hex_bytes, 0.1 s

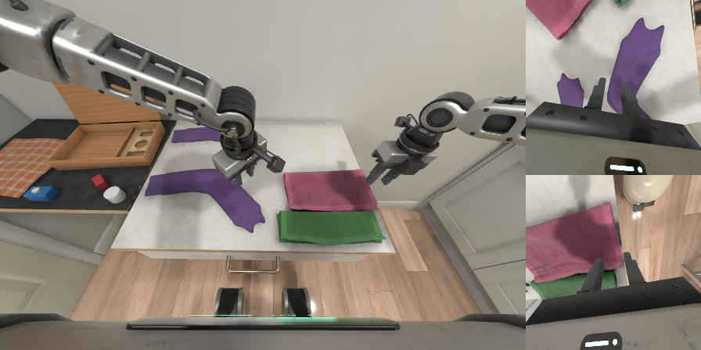R 321 391 289, -8 100 0, 100 8 4, 36. L -49 362 280, -3 99 16, -72 9 -69, 28. Base. Head 0 52. Camera 573, 0 79 62, 100 0 0

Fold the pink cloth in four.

7A48008137F1805811AB790374C8068207E1941B5E800800800800800
